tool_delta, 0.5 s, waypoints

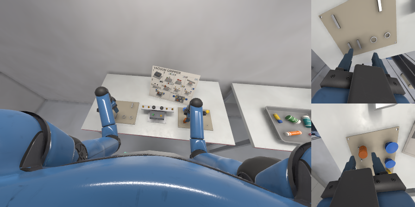R 258 798 341, 0 100 0, 11 0 99, 50. L -338 751 397, 0 100 0, 81 0 -58, 59. Base. Head 6 59. Camera 894, 0 86 51, 100 0 0

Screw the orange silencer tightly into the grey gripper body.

R496499548500500497500 L500500500 B500500500
